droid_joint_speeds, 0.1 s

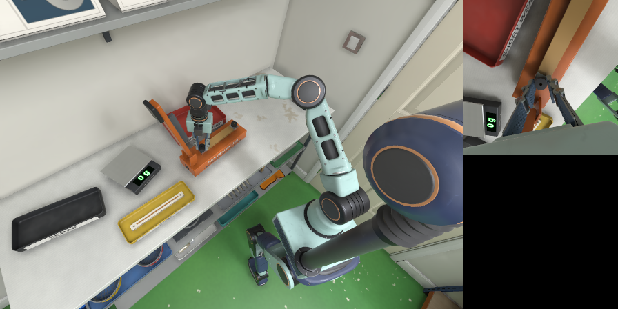R joints -6 50 55 80 -42 71 -94, 486 350 109, 1 0 -100, -38 -93 0, 28. Torso joints 327. Base. Camera -80 452 873, 52 -23 -82, -32 -95 6

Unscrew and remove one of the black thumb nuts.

[0.14, 0.18, 0.34, 0.00, -0.29, 0.15, -1.92, 0.82, 0.000, 0.000, 0.000, 0.00]
